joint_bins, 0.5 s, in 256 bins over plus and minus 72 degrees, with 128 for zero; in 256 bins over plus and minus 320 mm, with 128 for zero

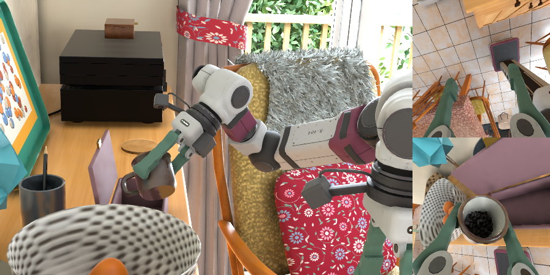R joints 40 49 113 -118 91 -108, 509 -198 131, 67 34 -66, -31 -68 -67, 68. L joints 13 133 120 -46 81 -155, 271 287 194, 0 0 -100, 0 -100 0, 100. Torso joints 672. Camera 526 849 565, -10 -94 -32, -100 9 4

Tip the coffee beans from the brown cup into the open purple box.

119 133 106 161 104 134 150 128 128 128 128 128 128 255 128
